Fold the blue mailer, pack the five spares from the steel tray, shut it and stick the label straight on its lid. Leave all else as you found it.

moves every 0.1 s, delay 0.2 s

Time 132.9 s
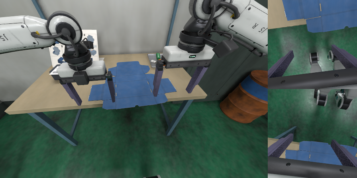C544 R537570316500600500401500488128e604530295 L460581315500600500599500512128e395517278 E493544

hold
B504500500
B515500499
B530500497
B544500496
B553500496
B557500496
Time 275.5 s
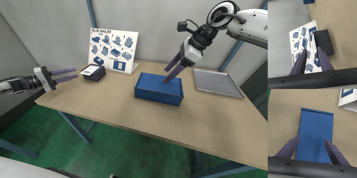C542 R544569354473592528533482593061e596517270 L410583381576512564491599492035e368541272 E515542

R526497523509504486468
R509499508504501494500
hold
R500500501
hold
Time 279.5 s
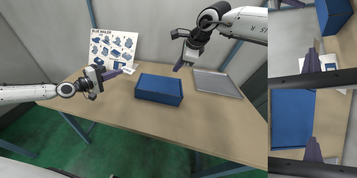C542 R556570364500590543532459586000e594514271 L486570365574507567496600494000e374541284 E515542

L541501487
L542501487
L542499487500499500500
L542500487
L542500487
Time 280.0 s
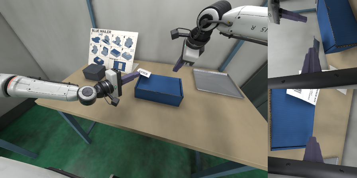C542 R556570364500590543532460586000e594514270 L509571357574508567496600493000e390539301 E515542

L542500487499500499500
L531500490e536494516
L513500495e519492507
Le504497501
R500500500 L499500500500500500500
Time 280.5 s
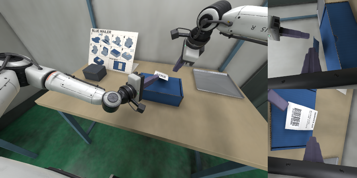C542 R556570364500590543532460586000e594514270 L530571350573508568496600492000e412538314 E515542

hold
hold
hold
hold
R500500501
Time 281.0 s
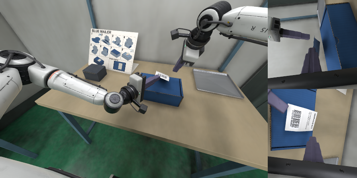C542 R556570364500590543532460586000e594514270 L531571350573508568496600493000e413537314 E515542

hold
hold
R499500500 L500501500
R492504502 L498505497500498500500
R484507505 L495509494500496500500
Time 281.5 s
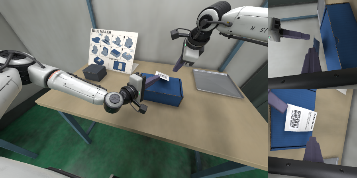C542 R556570364500590543532460586000e594514271 L531571350573508568496600493000e413537314 E515542

R480509506 L494510494500495500500
R480509506 L494511494499495501500
R482510505 L496512495498497501500
R482510504 L498513496497499500500
R482512502 L499514496497500500500
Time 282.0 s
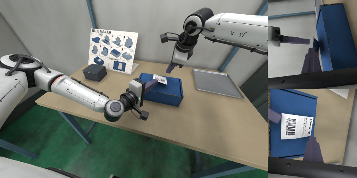C542 R547574367500591542532460586000e588516274 L528576347568509573496600491000e415541315 E515542

R484513501 L499513497498500501500
R490508500 L500508498
L500503499499500500500
hold
hold
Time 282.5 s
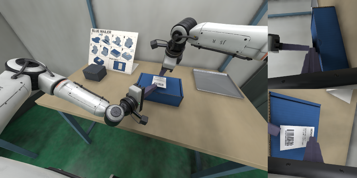C542 R540579368500590543532460586000e583518278 L528582346567512573496599487000e416544315 E515542

R499504500
R498509500
R498512500
R499511499
R499511498
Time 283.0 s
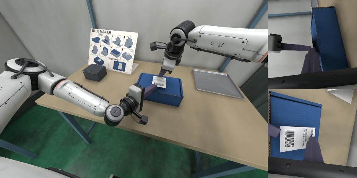C542 R539583368500590543532460586000e583520278 L528582346567513573496599487000e416544315 E515542

R500510499
R500506500
R500506500 L500501501500500500514
L500501500500500500509
hold
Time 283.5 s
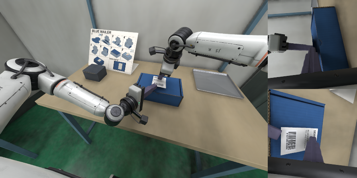C542 R539585368500590543532459586000e584521278 L528582346567512573496599487000e416544315 E515542

hold
hold
hold
L500500500
L496499495
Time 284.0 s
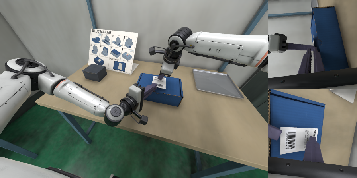C542 R539585368500590543532459586000e584521278 L527582346567512573496599487008e416544315 E515542

L491497490
L487497486
L486497485
L488497488
R503504501 L488497491500501500512
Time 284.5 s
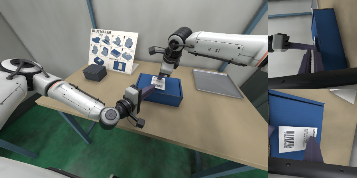C542 R539585367499590543532460586000e584521278 L523580341567512573496599487008e412543314 E515542

R503498500 L480495502500506499500
R502491497 L471491514500512499500
R496489484 L466489517500515498500
R492493472e512486490 L467489516500515498537
R494500479e508491493 L474492513499511500500
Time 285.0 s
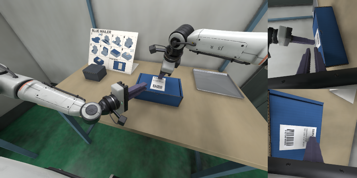C542 R538582364500590543532460586000e585518277 L510576343578511562496599488020e389539300 E515542

R498503493e502498498 L482494509499507500500
R500505500 L488493507500506499500
R500505500 L488493507500506499500
R499505499 L488493507500506500500
R500504499 L490494507500504500500
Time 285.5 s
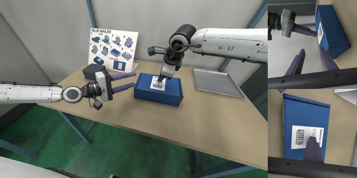C542 R536583359500590543532459586000e587516275 L500571348587510549495599488050e376541286 E515542

R500504500 L492494507500503500500
R500503500 L493493506500503500500
R500503500 L493493505500503500500
R500503499 L494493505499504499500e499490500
R500504499 L494494505499504499500
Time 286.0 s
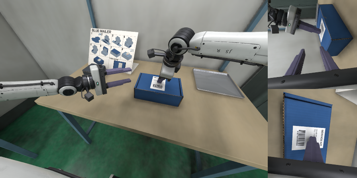C542 R536585359500590543532459586000e588517275 L495568352590511543494599489050e374539284 E515542

R500505499 L493494505500504500500
R500506499 L488487510500506500500e501487500
L482480516499509500500e501489501
R500500498 L477478518499511500500e504492505
R499492496 L475478518499512500500e506493508
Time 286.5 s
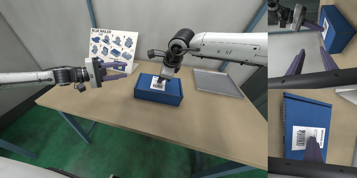C542 R536585359500590544532459585000e588517275 L490562357593510535494599489050e374534284 E515542

R496489486 L481482513499509500500e506496508
R492491474 L493491506e503498504
R493499475
R497507488
R499511497 L500501500
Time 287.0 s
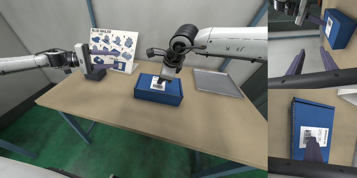C542 R534582350500590543532459586000e591513272 L481554363597510521492599489050e377531287 E515542

R499512499
R499509499
hold
R500497500
R500483500499500500540
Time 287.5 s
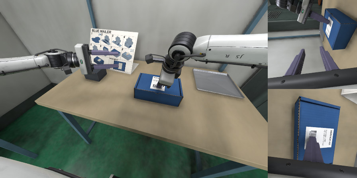C542 R534585349500590543532459585000e591514273 L481554363597510521492599489050e377532287 E515542

R509472496500500500540
R525473490500500500540
R535477487500500501540
R538478487500500500536
R537478487
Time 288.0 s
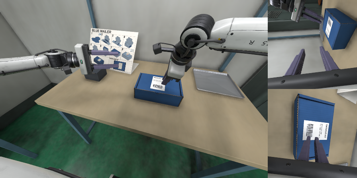C542 R541575346500590543532459586025e595510268 L481554363597510521492599489050e376532286 E515542

R537477487e523494475
R537478486e521494474
R537478486e520497475
R527484490e514499482
hold
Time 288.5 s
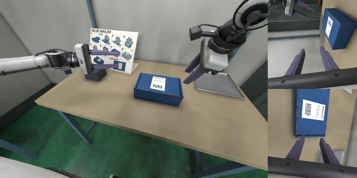C542 R563561337500590543532459586050e612508251 L481554363597510521492599489050e376532286 E515542

R501500500
hold
hold
hold
R500500500
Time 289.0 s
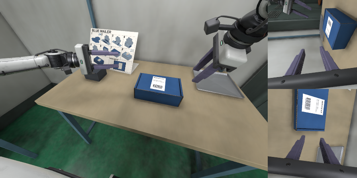C542 R566559336500590543532459586050e613507249 L481554363597510521492599489050e376532287 E515542

hold
hold
hold
hold
hold
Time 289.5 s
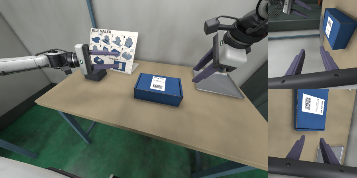C542 R566559336500590543532459586050e613507249 L481554363597510521492599489050e376532286 E515542

done
